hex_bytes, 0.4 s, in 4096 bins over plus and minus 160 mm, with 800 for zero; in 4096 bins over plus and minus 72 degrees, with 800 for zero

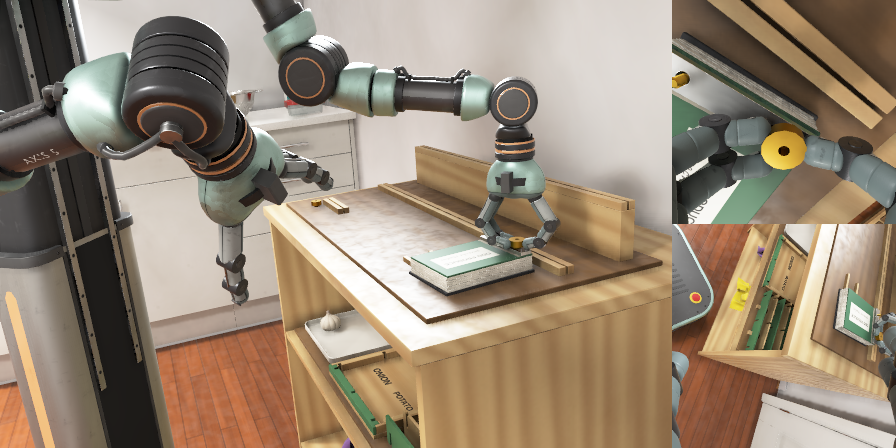R -78 180 609, 15 70 70, 58 -64 51, 126, tips 0 -75 146, 12 74 147, -12 74 147. L 259 342 938, 0 100 0, 80 0 -60, 16, tips 0 19 129, 12 -16 130, -12 -13 130. Base. Camera 390, -3 28 96, 100 10 0

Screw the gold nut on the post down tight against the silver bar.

80080080080080080000080080080080080080080080080080B8047FF8027F9CBBFF18007E67F280081F7EC8008297F4800800800
